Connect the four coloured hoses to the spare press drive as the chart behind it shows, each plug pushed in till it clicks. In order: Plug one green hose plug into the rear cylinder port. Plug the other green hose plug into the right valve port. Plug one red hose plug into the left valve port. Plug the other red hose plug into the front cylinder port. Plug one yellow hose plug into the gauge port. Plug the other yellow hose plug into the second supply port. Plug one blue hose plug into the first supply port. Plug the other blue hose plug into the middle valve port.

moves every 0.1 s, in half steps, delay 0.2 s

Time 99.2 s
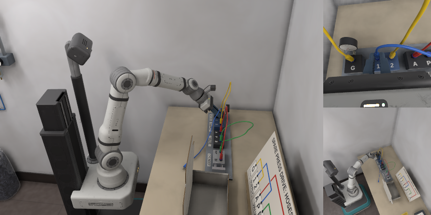C533 R569725579569571489485500401011e452649545

R500530500501500508500
R502536500
R502540500501500510500
R502542500
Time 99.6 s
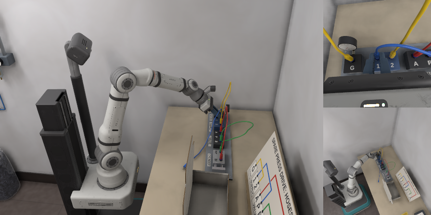C533 R569726579569571489485500401011e453649545

R502538500
R500536500
R500534500
R500524500499502506500
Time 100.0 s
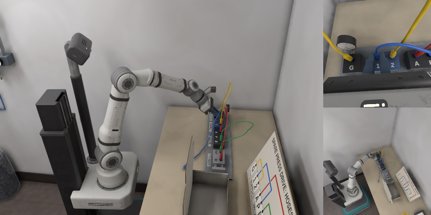C533 R569727579569572489485500401011e454650545

R500512500
R498502500499500504500
R498494500500500500500
R498490500
